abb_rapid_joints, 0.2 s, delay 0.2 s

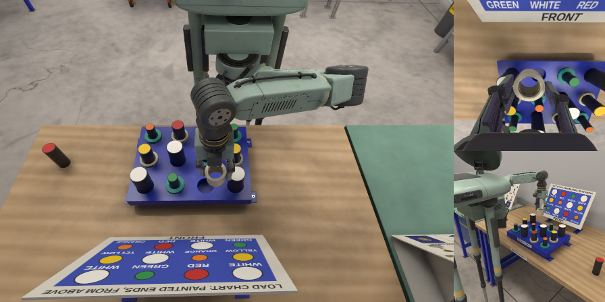R joints -56 114 63 117 -124 -101 -70, 582 -69 201, 1 1 -100, 0 -100 -1, 57. Torso joints 619. Base. Camera 890 -62 770, -54 4 -84, 2 100 3
MoveAbsJ [-56.0,114.3,62.9,116.7,-123.5,-100.8,-70.1], vmax, fine, tool0;
g_MoveTo 56.8;
Set_torso [618.8];
Set_base [0.0,0.0,0.0];

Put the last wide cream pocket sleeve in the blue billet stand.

MoveAbsJ [-52.3,110.1,67.7,125.3,-118.9,-95.1,-78.6], vmax, fine, tool0;
g_MoveTo 47.8;
